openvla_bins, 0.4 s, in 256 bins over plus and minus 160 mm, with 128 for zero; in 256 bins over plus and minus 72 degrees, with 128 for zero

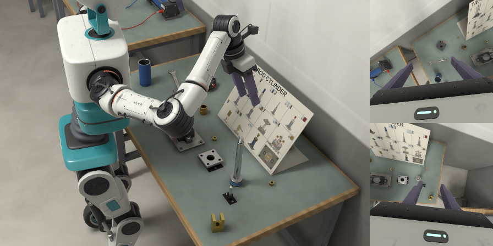R 199 -82 1354, 33 72 61, 46 45 -77, 60. L -22 -541 1887, 28 59 76, 13 76 -64, 128. Base. Camera 1278, 1 -76 -65

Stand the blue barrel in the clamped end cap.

128 128 128 128 128 128 120 129 129 128 128 128 128 255 141 130 143
